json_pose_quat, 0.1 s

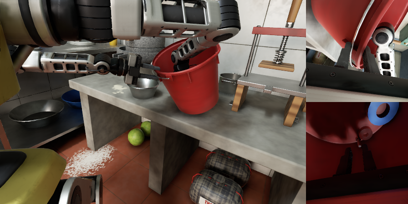R 353 -542 62, -4 -20 -98, -84 -53 14, 22. L 333 -395 207, 9 -98 -19, 0 -19 98, 26. Camera -351 -269 395, 90 -16 -42, -16 -99 3
{"right": {"position": [0.353, -0.542, 0.062], "rotation": [0.098, 0.873, -0.477, 0.030], "gripper": 0.022}, "left": {"position": [0.333, -0.395, 0.207], "rotation": [0.636, 0.770, 0.028, 0.037], "gripper": 0.026}}

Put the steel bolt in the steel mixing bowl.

{"right": {"position": [0.348, -0.549, 0.049], "rotation": [0.106, 0.887, -0.449, 0.029]}, "left": {"position": [0.333, -0.396, 0.207], "rotation": [0.636, 0.770, 0.026, 0.038], "gripper": 0.025}}
